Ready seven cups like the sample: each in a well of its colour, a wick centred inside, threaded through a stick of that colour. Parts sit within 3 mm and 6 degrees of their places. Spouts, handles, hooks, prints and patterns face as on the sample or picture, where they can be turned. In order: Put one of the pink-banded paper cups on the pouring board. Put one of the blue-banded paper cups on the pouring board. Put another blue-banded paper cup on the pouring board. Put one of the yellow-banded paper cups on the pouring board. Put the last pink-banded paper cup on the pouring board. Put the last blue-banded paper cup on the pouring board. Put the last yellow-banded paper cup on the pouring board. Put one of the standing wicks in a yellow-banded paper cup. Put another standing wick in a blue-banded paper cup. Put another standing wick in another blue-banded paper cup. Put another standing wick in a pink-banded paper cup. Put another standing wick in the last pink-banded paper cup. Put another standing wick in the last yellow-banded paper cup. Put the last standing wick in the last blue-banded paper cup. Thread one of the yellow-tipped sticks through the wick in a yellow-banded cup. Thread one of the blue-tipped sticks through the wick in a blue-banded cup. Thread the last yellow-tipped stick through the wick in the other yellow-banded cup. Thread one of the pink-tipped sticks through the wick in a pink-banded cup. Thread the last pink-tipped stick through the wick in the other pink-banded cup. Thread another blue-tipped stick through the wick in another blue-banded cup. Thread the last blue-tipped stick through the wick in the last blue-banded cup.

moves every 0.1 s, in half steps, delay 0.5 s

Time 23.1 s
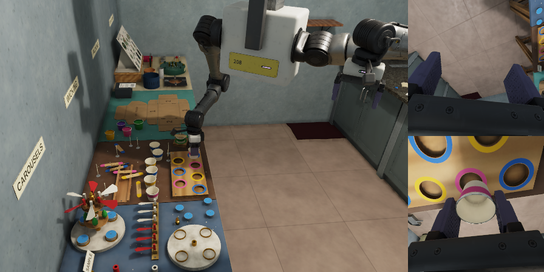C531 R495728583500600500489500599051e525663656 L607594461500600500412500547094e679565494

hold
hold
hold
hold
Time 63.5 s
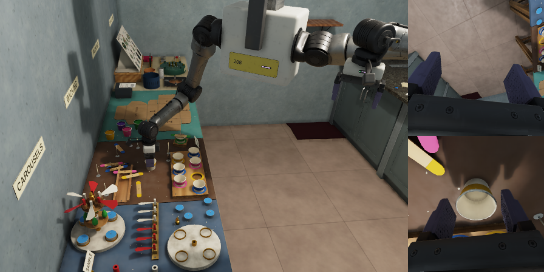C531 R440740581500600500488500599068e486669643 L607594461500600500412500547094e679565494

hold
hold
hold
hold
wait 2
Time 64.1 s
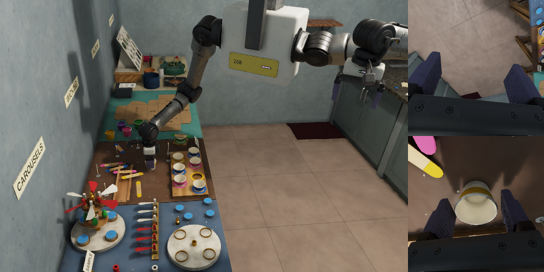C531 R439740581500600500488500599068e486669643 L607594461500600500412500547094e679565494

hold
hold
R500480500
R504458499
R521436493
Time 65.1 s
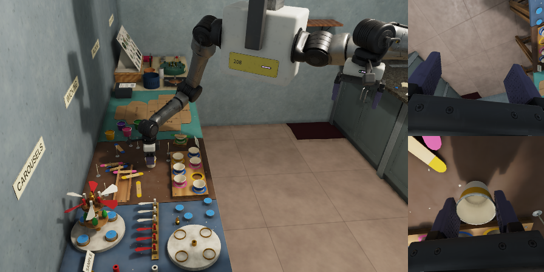C531 R441733580500600500488500599051e487668646 L607594461500600500412500547094e679565494

R604498461
R604500461
R604504461e555508480
R604510463e555506480
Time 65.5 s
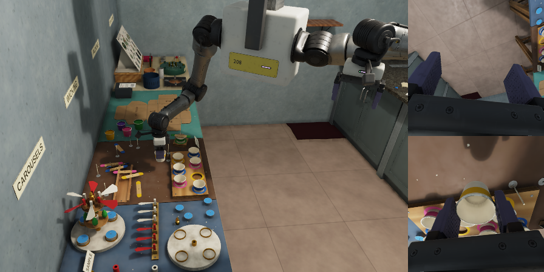C531 R458723574500600499488500599051e496669646 L607594461500600500412500547094e679565494

R598522465e554504476
R587536470e549502475
R555544482e530502482
R523542492e512502489
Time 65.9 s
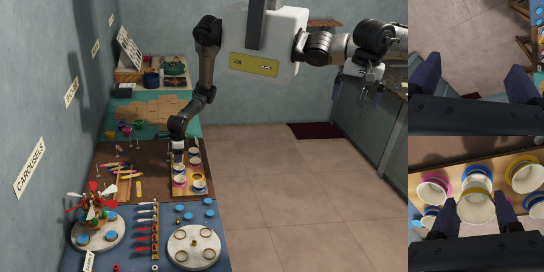C531 R480723566500600500488500599051e509671643 L607594461500600500412500547094e679565494

R504526499e500502494
R500510500
hold
hold
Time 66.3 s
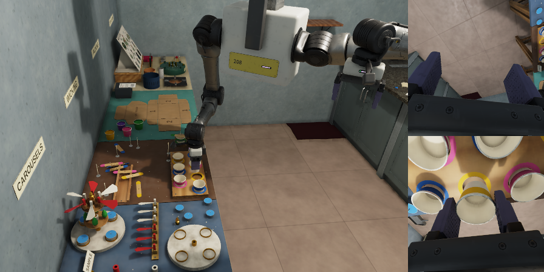C531 R497730560500600500488500599051e518672638 L607594461500600500412500547094e679565494

hold
hold
R500514500502502500500
R500528500
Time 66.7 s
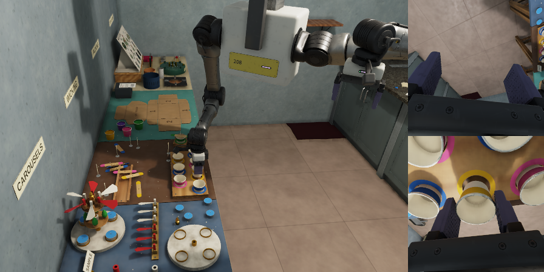C531 R498733560500600500488500599051e518672638 L607594461500600500412500547094e679565494

R500530498500500500500
R500522500500500500512
R500512500
R500504500500500500500
hold
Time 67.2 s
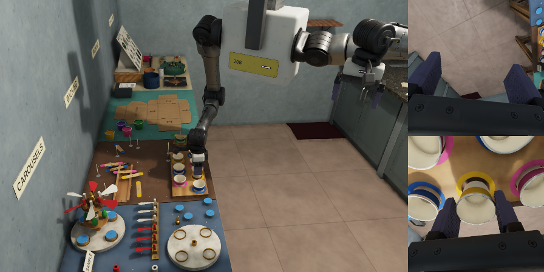C531 R498736560500600500489500599051e518673637 L607594461500600500412500547094e679565494

R500500500
hold
hold
hold
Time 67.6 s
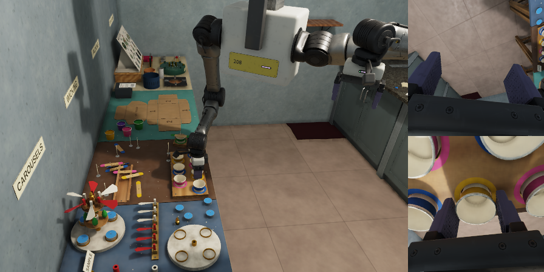C531 R498739560500600500489500599064e518673636 L607594461500600500412500547094e679565494

R500480500500500500460
R497458503500502500460
R484436517500510500460
R467428533500518500500
R446442555500520500460
R429464570500520500467e478482551
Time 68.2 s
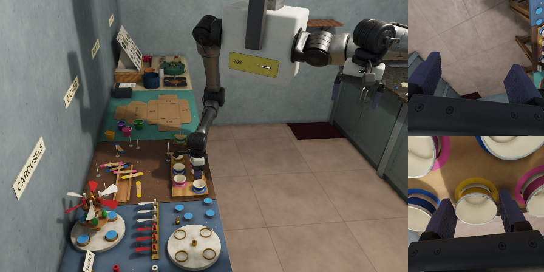C531 R498739560500600500489500599063e518673636 L607594461500600500412500547094e679565494

R421482578500518500500e469480555
R419492578500516500500
R421500578500514500500
R421502578500512502500
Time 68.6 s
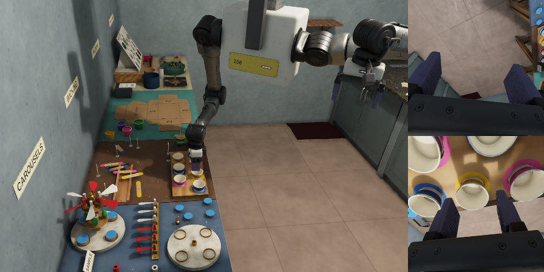C531 R493725564500600500497500600047e519670643 L607594461500600500412500547094e679565494

R421508578502514501500
R426514573502516500500
R450522548500514500500
R475526525500510500500
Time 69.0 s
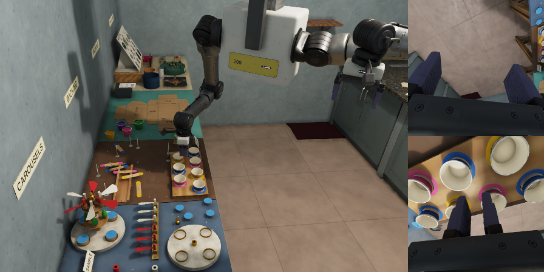C531 R477722580501600499510500600018e513666654 L607594461500600500412500547094e679565494

R495520505
R498508500
hold
hold
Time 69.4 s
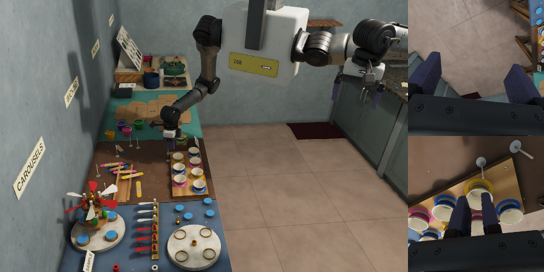C531 R461724595501600500520500598018e509663660 L607594461500600500412500547094e679565494

R500514500
R500528500
R502534500
R501530498
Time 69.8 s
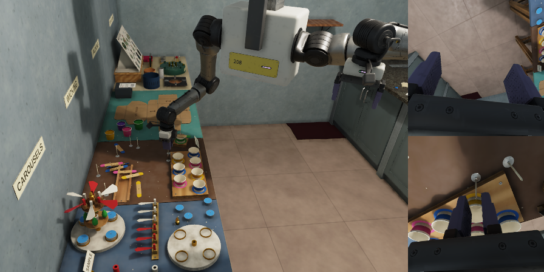C531 R460727597501600500523500597018e509663659 L607594461500600500412500547094e679565494

R500518500
R500506500
hold
R500500500500500500481
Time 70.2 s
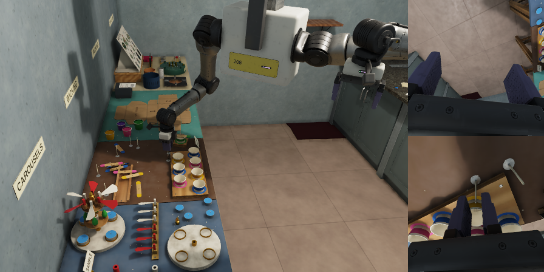C531 R460731597501600500523500597018e509664658 L607594461500600500412500547094e679565494

hold
hold
hold
hold
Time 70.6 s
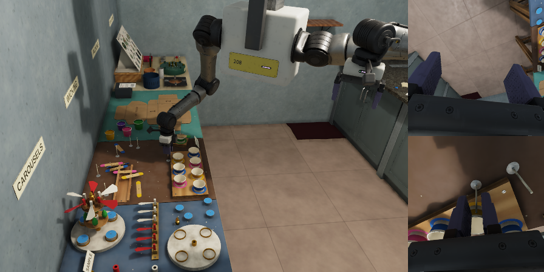C531 R460734597501600500523500597018e509664657 L607594461500600500412500547094e679565494

hold
hold
hold
R500482500
R502458500500498500500
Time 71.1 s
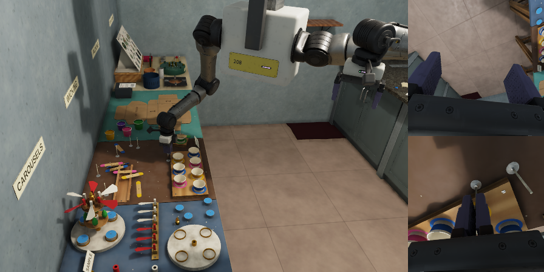C531 R460734597501600500523500597002e509664657 L607594461500600500412500547094e679565494

R509430496500492502500e494482526
R522416490500486500500
R548436479500482500500
R570470468500480500500
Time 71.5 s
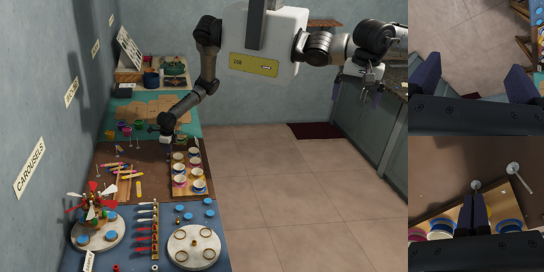C531 R460733597501600500523500597001e509664658 L607594461500600500412500547094e679565494

R563506472500484500500
R535524485500490500500
R509520496
R501508498500498498500
